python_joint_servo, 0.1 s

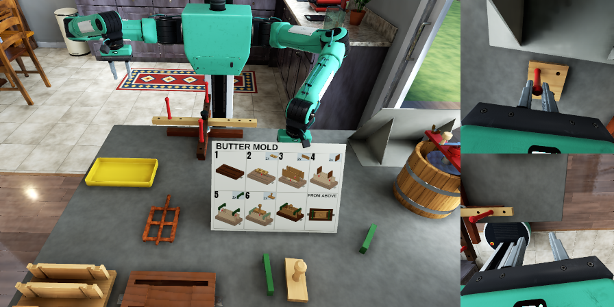R joints 106 80 -84 127 -75 105 41, 404 -385 285, 0 0 -100, 15 -99 0, 46. L joints 103 35 -121 73 107 -72 31, 714 292 116, 0 0 -100, -4 -100 0, 17. Torso joints 587. Base. Camera 1465 60 787, -76 1 -65, -1 100 2
right.servo_j([1.846, 1.402, -1.469, 2.224, -1.304, 1.834, 0.709])
right.gripper.move(0.046)
left.servo_j([1.805, 0.611, -2.107, 1.280, 1.875, -1.250, 0.532])
left.gripper.move(0.017)
torso.move(0.587)
base.move(0.000, 0.000, 0.000)

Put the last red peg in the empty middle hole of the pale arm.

left.servo_j([1.811, 0.612, -2.103, 1.280, 1.877, -1.259, 0.531])
left.gripper.move(0.000)
